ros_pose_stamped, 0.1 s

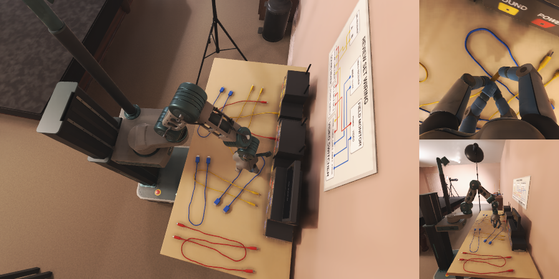R 542 -56 52, -1 1 -100, -55 -83 0, 2, tips 0 -10 158, 40 0 159, 0 11 157, 8 0 143. Base. Camera 506 -336 1064, -13 36 -92, 99 11 -10
pose: {position: {x: 0.5422, y: -0.0561, z: 0.0518}, orientation: {x: -0.957, y: 0.289, z: 0.009, w: 0.003}}
gripper: {position: 0.0020}
thumb: {thumb_x: 0.0000, thumb_y: -0.0103, thumb_z: 0.1580}
index: {index_x: 0.0400, index_y: 0.0000, index_z: 0.1585}
middle: {middle_x: 0.0000, middle_y: 0.0107, middle_z: 0.1570}
ring: {ring_x: 0.0077, ring_y: 0.0000, ring_z: 0.1428}
base: {forward: 0.0000, left: 0.0000, turn_left: 0.000}

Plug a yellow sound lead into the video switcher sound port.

pose: {position: {x: 0.5448, y: -0.0558, z: 0.0551}, orientation: {x: -0.961, y: 0.276, z: -0.012, w: 0.009}}
gripper: {position: 0.0000}
thumb: {thumb_x: 0.0000, thumb_y: -0.0048, thumb_z: 0.1552}
index: {index_x: 0.0401, index_y: 0.0000, index_z: 0.1584}
middle: {middle_x: 0.0000, middle_y: 0.0031, middle_z: 0.1531}
ring: {ring_x: 0.0071, ring_y: 0.0000, ring_z: 0.1434}
